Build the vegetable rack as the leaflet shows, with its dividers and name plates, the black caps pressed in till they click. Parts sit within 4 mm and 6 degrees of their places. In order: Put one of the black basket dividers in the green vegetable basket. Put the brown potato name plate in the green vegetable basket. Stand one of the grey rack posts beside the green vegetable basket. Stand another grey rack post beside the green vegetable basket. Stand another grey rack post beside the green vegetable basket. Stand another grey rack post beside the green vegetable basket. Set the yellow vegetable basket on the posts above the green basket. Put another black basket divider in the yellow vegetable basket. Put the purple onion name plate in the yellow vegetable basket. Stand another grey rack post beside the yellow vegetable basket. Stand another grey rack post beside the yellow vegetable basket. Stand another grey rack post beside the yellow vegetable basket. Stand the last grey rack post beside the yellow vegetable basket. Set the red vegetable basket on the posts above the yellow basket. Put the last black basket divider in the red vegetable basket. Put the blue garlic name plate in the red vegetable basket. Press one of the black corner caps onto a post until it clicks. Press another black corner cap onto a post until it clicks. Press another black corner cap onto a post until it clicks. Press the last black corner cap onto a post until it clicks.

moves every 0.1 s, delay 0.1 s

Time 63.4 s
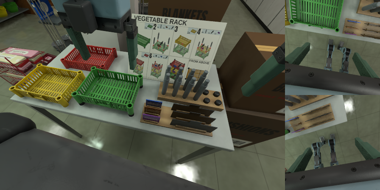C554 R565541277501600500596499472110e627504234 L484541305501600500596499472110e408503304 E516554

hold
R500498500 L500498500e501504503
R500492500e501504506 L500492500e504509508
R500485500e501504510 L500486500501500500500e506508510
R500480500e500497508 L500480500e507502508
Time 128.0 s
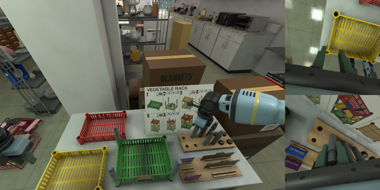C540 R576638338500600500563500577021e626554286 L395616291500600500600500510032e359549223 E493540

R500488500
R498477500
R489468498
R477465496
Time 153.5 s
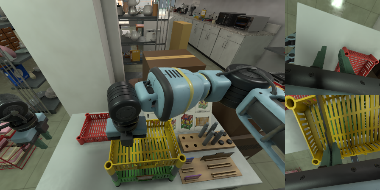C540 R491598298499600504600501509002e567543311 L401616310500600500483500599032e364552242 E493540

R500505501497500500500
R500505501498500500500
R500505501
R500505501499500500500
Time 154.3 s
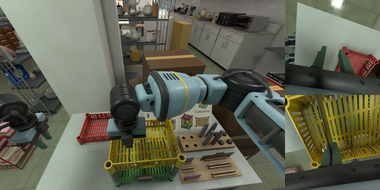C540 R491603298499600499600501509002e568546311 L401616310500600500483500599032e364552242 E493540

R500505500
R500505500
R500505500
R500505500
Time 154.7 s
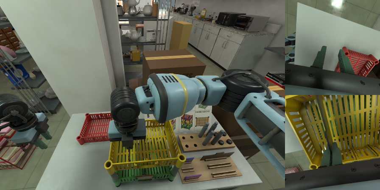C540 R491605298499600499600501510002e568547311 L401616310500600500483500599032e364552242 E493540

R500505500
R500505500
R500505500
R500505500
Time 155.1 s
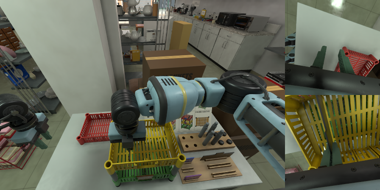C540 R491607298499600499600501510002e568548311 L401616310500600500483500599032e364552242 E493540

R500505500
R500505500
R500505500
R500505500
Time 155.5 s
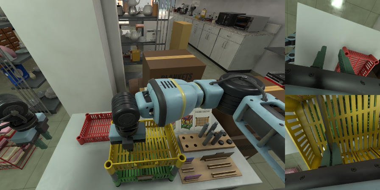C540 R491609298499600499600501509002e568549311 L401616310500600500483500599032e364552242 E493540

R501504500
hold
hold
R500500500500500500500
hold
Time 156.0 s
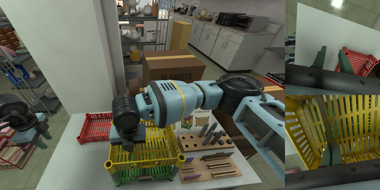C540 R491610299499600500600501510002e568549311 L401616310500600500483500599032e364552242 E493540

hold
hold
R500500500500500500520
hold
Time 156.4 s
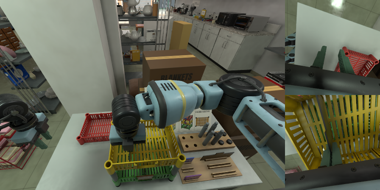C540 R491610298499600500600501509005e568549311 L401616310500600500483500599032e364552242 E493540

hold
hold
hold
R500494500499500500500
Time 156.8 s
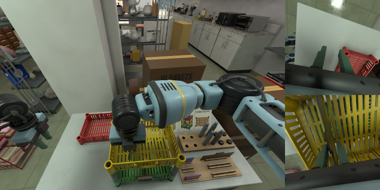C540 R491610298499600500600501509022e568549311 L401616310500600500483500599032e364552242 E493540

R501484499498500499500
R501472500
R501463500500499500500
R507464503500495500500
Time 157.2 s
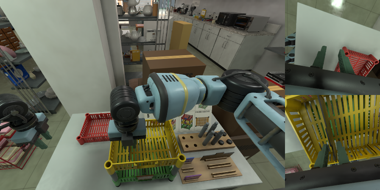C540 R491602298499600499600501510022e568546311 L401616310500600500483500599032e364552242 E493540

R517474507500489500500
R524486511500485500500
R527493512500482500500
R529498511500481500500e528497496
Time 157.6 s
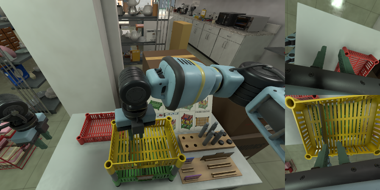C540 R499592302499600499596501527022e574541311 L401616310500600500483500599032e364552242 E493540

R529500510500481499500
R530501508500482499500
R530502506500482500500
R531503504500481500500
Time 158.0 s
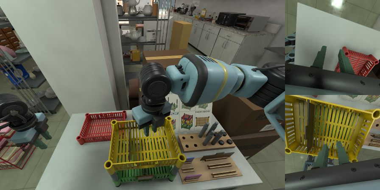C540 R511591306500600499585500552022e587540308 L401616310500600500483500599032e364552242 E493540

R531503503500481499500
R531503500500482499500
R530503498500482500500
R530502495501481500500e529500485
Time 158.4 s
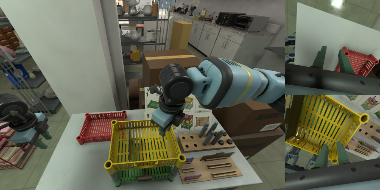C540 R526593306500600499565500576022e603543303 L401616310500600500483500599032e364552242 E493540

R530502493501481500500e530499483
R529503491500481499500
R529505488499482499500
R528507486500482499500
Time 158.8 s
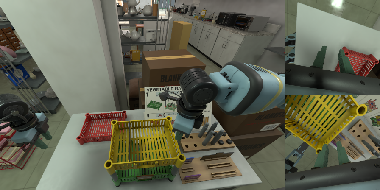C540 R539595303501600500541500591022e615544295 L401617310500600500483500599032e364553242 E493540

R527511485500481500500
R525521484500482500500
R523533484500483499500
R519543485500485499500
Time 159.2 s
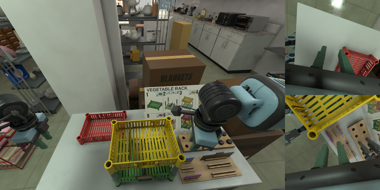C540 R549601297501600500518499598022e624547288 L401616311500600500483500599032e364552242 E493540

R515548487500488500500e513518484
R513551488500490500500e510518486
R513552489500490499500e509520487
R512551490500490499500e505520489
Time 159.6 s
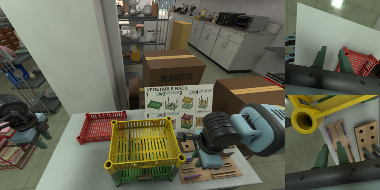C540 R555622291501600500500500600022e630555281 L401616310500600500483500599032e364552242 E493540

R511551491501491500500e503518491
R508544493501494500500
R504532495500497500500
R501518498
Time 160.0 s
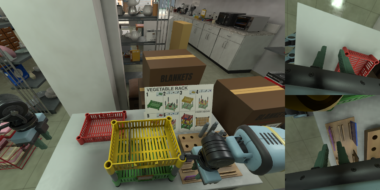C540 R559643287501600501488499599022e631564277 L401616310500600500483500599032e364552242 E493540

hold
R500501500500500500500
hold
hold
R500504501
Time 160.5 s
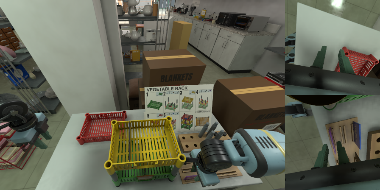C540 R559645286501600501488500599022e631565277 L401616310500600500483500599032e364552242 E493540

R500510501500500501500
R500514501
R501514501
R500510500
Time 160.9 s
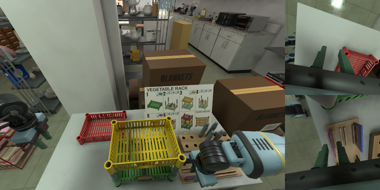C540 R559650287501600500488500599022e630567277 L401616310500600500483500599032e364552242 E493540

hold
hold
R500500500499500500478
hold
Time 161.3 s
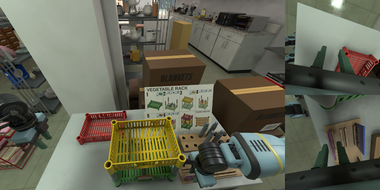C540 R559651287501600500488500599022e630567277 L401616310500600500483500599032e364552242 E493540

hold
hold
hold
R500493500
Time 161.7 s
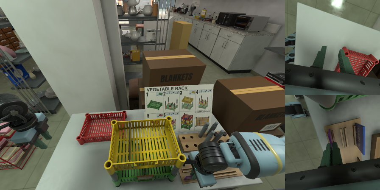C540 R559651287501600500488500599003e630567277 L401616310500600500483500599032e364552242 E493540

R500483500
R499469501
R498457503
R496450505500500501500
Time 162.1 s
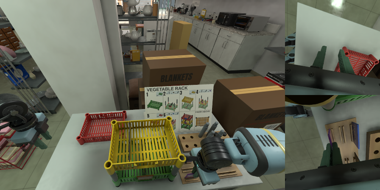C540 R559641287500600500488500599003e631564277 L401616310500600500483500599032e364552242 E493540

R494448508e502475504
R492448510
R491449511499501501500
R491449511
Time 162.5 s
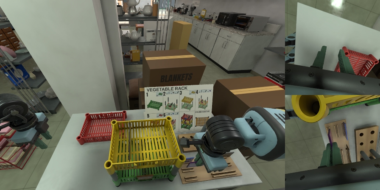C540 R556617292499600500488500599003e632553279 L401616310500600500483500599032e364552242 E493540

R492448511500500501500
R491449512500500501500
R489450514500500501500e492476511
R484456520499500502500
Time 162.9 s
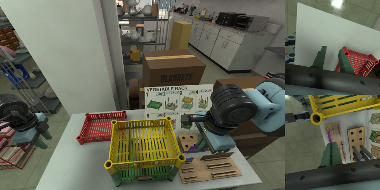C540 R553597297498600500489500599003e630546282 L401616310500600500483500599032e364552242 E493540

R477466528499500502500
R468479531499500503500
R461489529500500503500
R458497520500501503500
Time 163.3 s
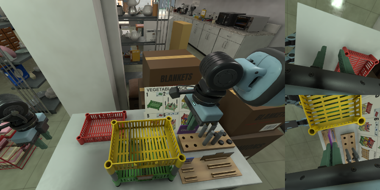C540 R539584309494600498489501599003e617539294 L401616310500600500483500599032e364552242 E493540

R459499507500501503500
R461500493
R463500481501500503500e473495514
R465501470500500503500
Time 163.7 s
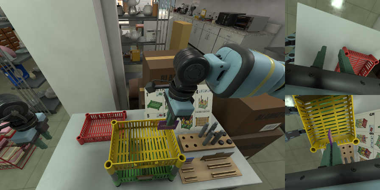C540 R524584309492600498490501599003e606539301 L401616310500600500483500599032e364552242 E493540

R467501462500501503500
R470504458499501503500
R473508457499500503500
R480513466499500503500
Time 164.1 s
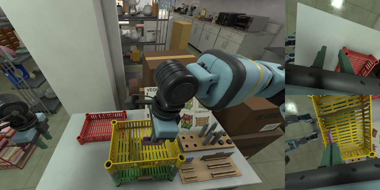C540 R510585293487599498490500600003e595538306 L401617311500600500483500599032e364553242 E493540

R489516479
R495513490
hold
R500501500
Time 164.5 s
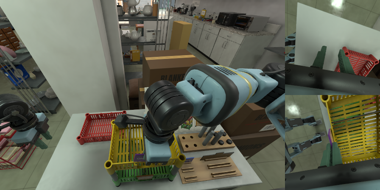C540 R506591284485599498490501600003e588541308 L401617310500600500483500599032e364553242 E493540

hold
hold
R500502500
R499504500501501500500
R499505500
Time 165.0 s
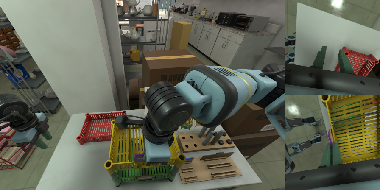C540 R506591284485599498491501600003e588541308 L401616311500600500483500599032e364552242 E493540

R500505500500500499500
R500506501
R500506501e500500500
R500504501
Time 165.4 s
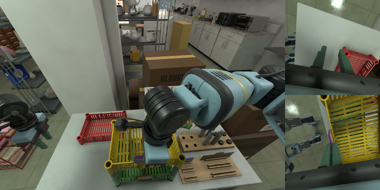C540 R506594285486599498491500600003e587542308 L401617310500600500483500599032e364552242 E493540

R502502502
R503501502
R504500501
R504500501
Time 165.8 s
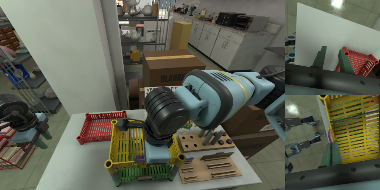C540 R507595285486599498491501600003e588542308 L401617311500600500483500599032e364552242 E493540

R503501501501500498500
R501502500501500495500
R499502500501500494500
R498503500500500494500
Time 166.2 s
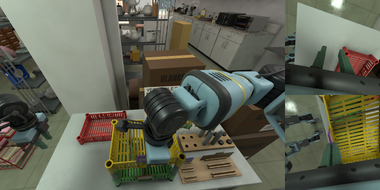C540 R507595285491600499491500600003e586541309 L401617311500600500483500599032e364552242 E493540

R498504500500500494500
R497504499501500494500
R498504499501501495500
R498505499500500497500
